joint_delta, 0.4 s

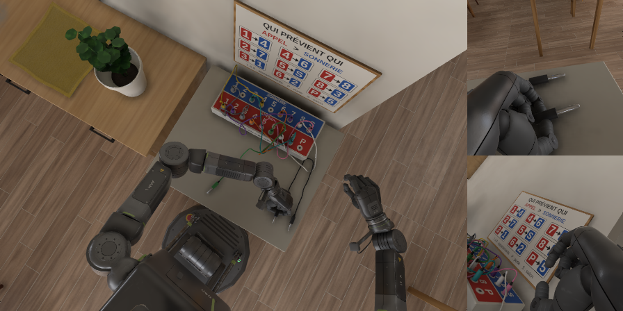R joints 98 46 -123 69 38 52 56, 611 -173 197, 33 72 -60, 25 55 80, 10, tips 17 29 106, 18 65 108, 6 43 74, -10 41 66, -21 39 60. L joints 63 17 -81 80 97 -52 -10, 398 -101 -5, -46 -19 -87, -37 93 -1, 0, tips 19 -37 105, 19 -58 106, 7 -43 68, -10 -40 61, -21 -39 55. Torso joints 272. Base. Camera 339 72 1050, 12 10 -99, 64 -77 0

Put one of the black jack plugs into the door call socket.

R500500500500500500500501t500500500i499500500m500500500r500500500l499500500 L516511489531464512545501t502478486i505521486m500500496r500499496l500499497 B500500500
